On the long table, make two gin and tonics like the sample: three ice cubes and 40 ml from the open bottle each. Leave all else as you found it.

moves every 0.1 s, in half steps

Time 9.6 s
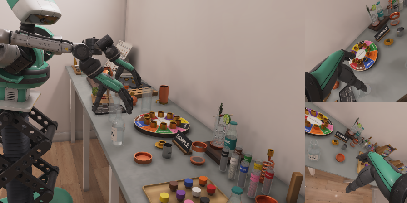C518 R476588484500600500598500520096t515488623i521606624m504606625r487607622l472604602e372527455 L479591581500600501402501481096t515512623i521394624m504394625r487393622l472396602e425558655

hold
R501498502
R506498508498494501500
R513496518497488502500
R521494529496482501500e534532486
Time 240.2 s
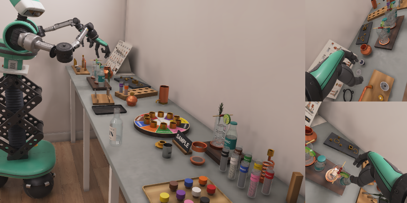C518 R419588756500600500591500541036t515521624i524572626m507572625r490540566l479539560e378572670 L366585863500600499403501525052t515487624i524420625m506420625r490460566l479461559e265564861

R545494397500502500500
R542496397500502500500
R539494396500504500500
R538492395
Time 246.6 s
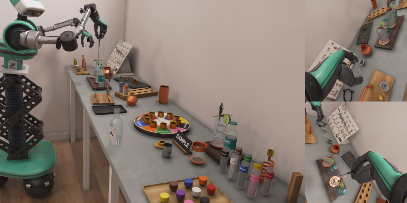C518 R410556771500600500555500584014t515531625i524558625m507561626r490541561l479541555e381556683 L366585863500600500403501525052t515487624i524420625m506420625r490460566l479461559e265564861

R502514496499498496500
R504530492499498491500
R503538493500500493500
R500538497
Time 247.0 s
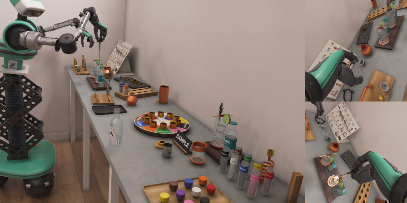C518 R411562770505600499554498584014t515531625i524558625m507561626r490541561l479541555e381560680 L366585863500600500403501525052t515487624i524420625m506420625r490460566l479461559e265564861

R500532500507500503500
R502524499513500505500
R500520497513500505500
R499522496510500503500
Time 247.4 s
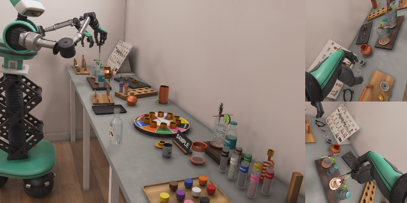C518 R411568770502600507554493584014t515531625i524558625m507561626r490541561l479541555e380566676 L366585863500600500403501525052t515487624i524420625m506420625r490460566l479461559e265564861

R500526497
R500530500
R500540500
R500552500498500501500
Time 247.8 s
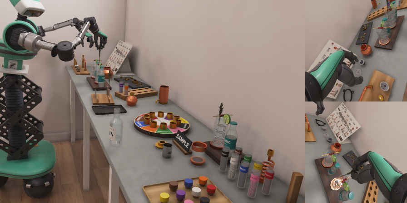C518 R411576770502600508554492584014t515531625i524558625m507561626r490541561l479541555e379570674 L366585863500600500403501525052t515487624i524420625m506420625r490460566l479461559e265564861

R500556500497500500500
R500556500
R498558501497500500500
R500556500e494516487
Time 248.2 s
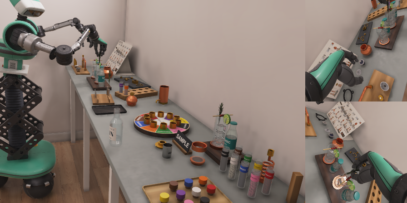C518 R411589770502600506554494584014t515531625i524558625m507561626r490541561l479541555e378576671 L366585863500600500403501525052t515487624i524420625m506420625r490460566l479461559e265564861

R500546500499500498500
R500534500t500504499i500499500
R500518500t500501500m500499500
R500508500t500499500i500501500m500501500
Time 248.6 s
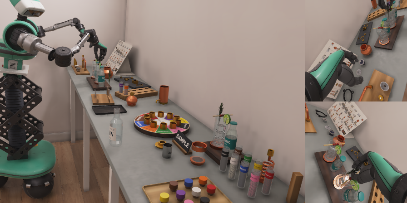C518 R411595770502600506554494584015t515530625i524559626m507561626r490541561l479541555e377578670 L366585863500600500403501525052t515487624i524420625m506420625r490460566l479461559e265564861

Rt500499500i500501500m500501500
Rt500498500i500502500m500502500
Rt500498500i500503500m500503500
Rt500495500i500507500m500506500r500500501l500500501
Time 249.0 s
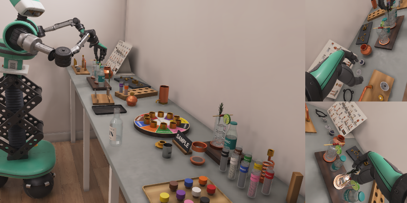C518 R411595770502600506554494584020t515528625i524562626m507564626r490541561l479541555e377578670 L366585863500600500403501525052t515487624i524420625m506420625r490460566l479461559e265564861

Rt500492500i500511500m500509500r500500502l500500502
Rt500494500r500499503
Rm500503499r500499503l500500502
Rr500500502
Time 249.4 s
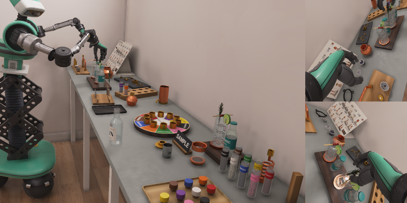C518 R411595770502600506554494584035t515521625i524572626m507572625r490540564l478541557e377578670 L366585863500600500403501525052t515487624i524420625m506420625r490460566l479461559e265564861

Rr500500502l500500502
R499482498
R499458498l500499501
R500446497m499501500r500500501l501499501
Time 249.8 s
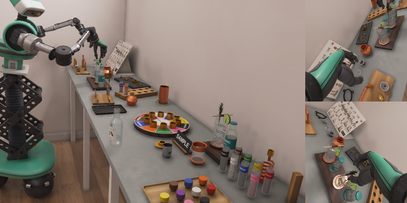C518 R411590770502600506554494584036t515521625i524572626m507572625r490540566l478540559e377577670 L366585863500600500403500525052t515487624i524420625m506420625r490460566l479461559e265564861

R501450492
R510464469498498501500
R522478438497496500500
R530488415498494501500
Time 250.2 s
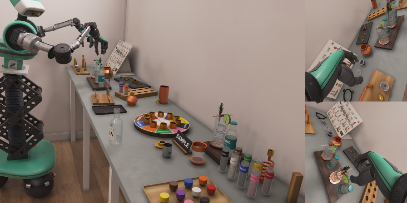C518 R414583761502600505553495585036t515521625i524572626m506572625r490540566l479540559e377573667 L366585863500600499403501525052t515487624i524420625m506420625r490460566l479461559e265564861

R534492403498494501500
R536494399498494501500
R534496400498494501500
R534496400496494501500e474486442
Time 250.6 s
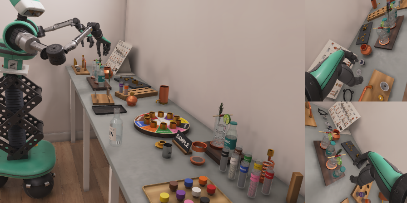C518 R422582739501600504549496587036t515521625i524572626m506572625r490540566l479540559e372573653 L366585863500600499403501525052t515487624i524420625m506420625r490460566l479461559e265564861

R536498399496494501500e473484448
R536500406498494501500
R534504413498496501500
R535506414496496501500
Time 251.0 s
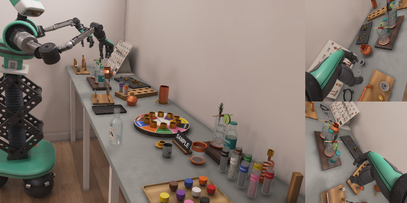C518 R430582718501600502545498589036t515521625i524572626m506572625r490540566l479540559e367570643 L366585863500600500403501525052t515487624i524420625m506420625r490460566l479461559e265564861

R539502409497494500500
R542504407498494501500
R541506405498494501500
R536508416497496500500
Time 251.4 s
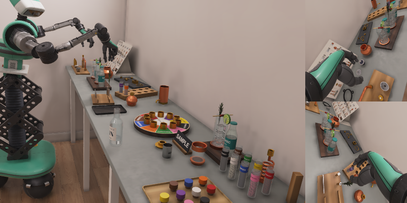C518 R439583698500600501541499591036t515521625i524572626m506572625r490540566l479540559e364569639 L366585863500600500403501525052t515487624i524420625m506420625r490460566l479461559e265564861

R529510433497496500500
R519516457
R508522480
R503518493498500501500
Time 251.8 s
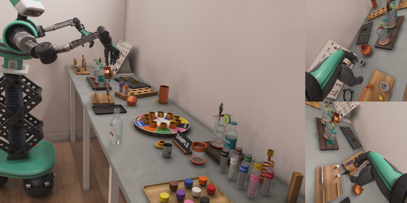C518 R443588690500600500540500592036t515521625i524572626m506572625r490540566l479540559e363569639 L366585863500600500403501525052t515487624i524420625m506420625r490460566l479461559e265564861

hold
hold
R497516502
R492534503
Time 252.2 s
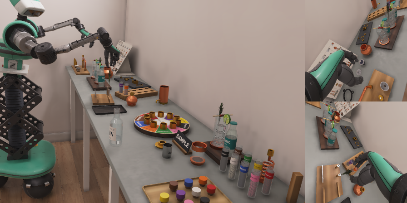C518 R443589690500600500540500592036t515521625i524572626m506572625r490540566l479540559e363570638 L366585863500600500403501525052t515487624i524420625m506420625r490460566l479461559e265564861

R494544502e483506483
R497544500
R500536500
R500526500499500498500t500504499i500496499m500498500
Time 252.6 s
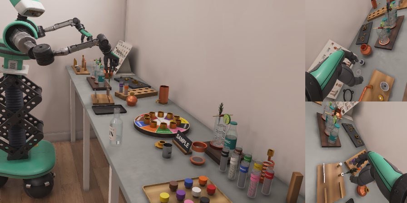C518 R442599690500600500540500592036t515521625i524572626m506572625r490540566l479540559e361571636 L366585863500600500403501525052t515487624i524420625m506420625r490460566l479461559e266564861

R500514500t500507499i500494499m500495500
R500506500t500506500i500495500
Ri500496500m500495500
Rt500503500i500496500m500495500
